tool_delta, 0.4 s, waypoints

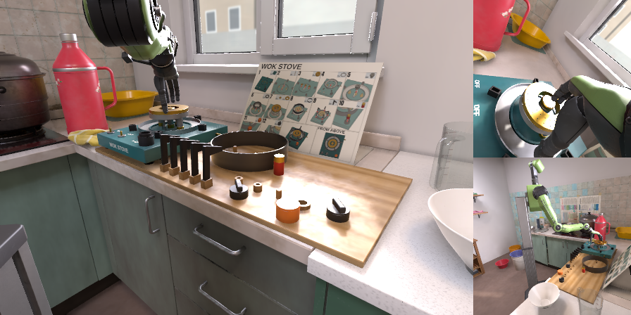R -222 143 877, 1 99 14, -9 -14 99, 90, tips 15 -5 124, 21 97 125, 4 102 125, -13 102 122. Base. Camera 1097, -1 35 94, 100 2 0

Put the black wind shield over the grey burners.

R466465486491497504459t500523500i500479500m500480500r500481500 B500500500
